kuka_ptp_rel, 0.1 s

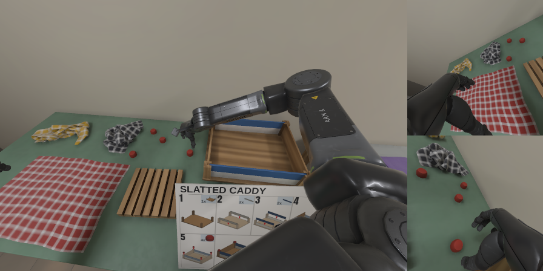R joints 96 41 -119 99 51 -46 73, 537 -176 107, 0 0 -100, 99 14 0, 63, tips 15 5 125, 24 82 125, 6 82 125, -10 40 67, -21 39 60. L joints 76 82 -55 123 81 -76 31, 401 339 313, 0 0 -100, -98 17 0, 96, tips 15 12 123, 21 -106 124, 4 -106 125, -13 -107 122, -28 -104 102. Torso joints 394. Base. Head -25 45. Camera 65 -33 628, 64 -30 -71, -42 -91 0

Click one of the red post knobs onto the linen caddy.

R: PTP_REL {A1 -0.46, A2 -0.60, A3 -0.43, A4 -0.33, A5 -1.00, A6 -0.50, A7 2.16}
R: GRIP(58.7)
R: SET_index({index_x 0.0, index_y -1.5, index_z 0.0})
R: SET_middle({middle_x 0.0, middle_y -0.9, middle_z 0.0})
L: PTP_REL {A1 0.12, A2 0.05, A3 -0.25, A4 0.02, A5 -0.04, A6 0.13, A7 0.01}
